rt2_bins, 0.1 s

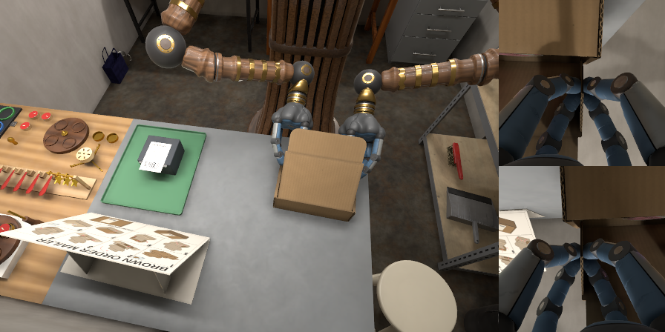R 605 -40 127, 91 -5 -42, 34 66 67, 5, tips 0 -12 178, 12 0 178, 1 12 179, -12 -1 178. L 615 176 124, 91 -1 -42, -30 68 -67, 5, tips 0 12 177, 11 -1 178, 0 -12 177, -11 1 177. Base. Camera 1058 -45 862, -49 -12 -86, -18 98 -4

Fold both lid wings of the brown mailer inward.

0 126 128 128 128 126 128 249 128 126 128 130 128 128 128 130 128 126 128 128 128 128 128 128 128 128 255 128 128 128 129 129 129 128 128 128 128 128 128 128 128 128
